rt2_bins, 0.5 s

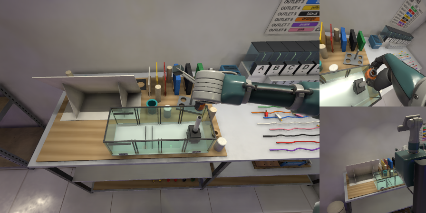R 508 -158 247, 9 10 -99, 76 -65 1, 28, tips 15 25 124, 24 68 125, 6 69 125, -10 43 56, -22 41 51. Base. Head 0 52. Camera 128 -4 710, 62 0 -79, 0 -100 0

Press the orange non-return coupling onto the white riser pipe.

0 117 122 108 128 128 128 219 128 128 128 128 128 128 128 128 128 128 128 128 128 128 128 128 128 128 128 128
